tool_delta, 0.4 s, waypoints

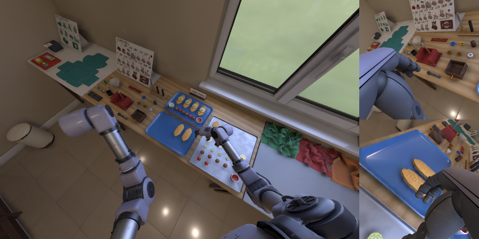R 166 843 311, 1 100 1, -91 0 42, 67, tips 15 6 125, 24 88 125, 5 88 125, -11 40 66, -27 37 59. L -340 523 270, 0 100 0, 42 0 -91, 96, tips 15 12 123, 26 -105 124, 5 -106 125, -16 -106 122, -40 -102 103. Base. Camera 913, 0 88 48, 100 0 0

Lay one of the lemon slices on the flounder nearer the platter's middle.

R492355503500501480499t500499500i500500500m500500500r500500500l500500500 L500500500500500500500 B500500500
